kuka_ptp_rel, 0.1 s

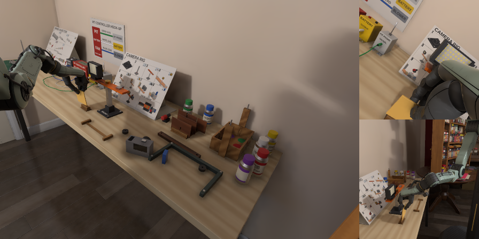R joints -102 30 68 -44 -72 62, 74 702 918, 17 16 -97, 70 67 24, 0, tips 19 45 148, 31 62 150, 8 63 150, -13 52 67. Torso joints 719. Base. Camera 405 -323 1354, 18 85 -50, 98 -15 11

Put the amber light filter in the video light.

PTP_REL {A1 -0.53, A2 -1.00, A3 3.12, A4 0.18, A5 -1.90, A6 -1.11}
